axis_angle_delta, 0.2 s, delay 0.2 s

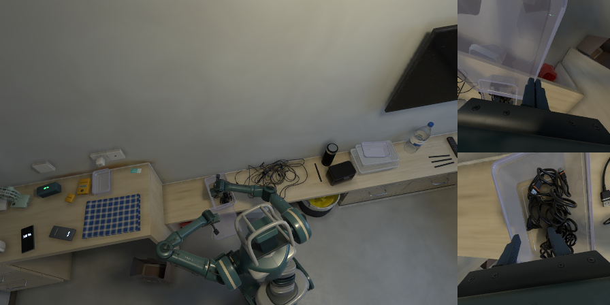R 565 6 81, 23 9 -97, -18 -97 -13, 56. L 375 146 192, 14 -4 -99, 24 97 0, 1. Base. Camera -224 236 1998, 46 -21 -86, -51 -86 -7

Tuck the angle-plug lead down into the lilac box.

right position: 0.4 0.3 -2.0
left position: 0.0 0.0 0.0; rotation: -0.94 0.34 0.07 0.1; gripper: 0.0
base: 0.0 0.0 0.0
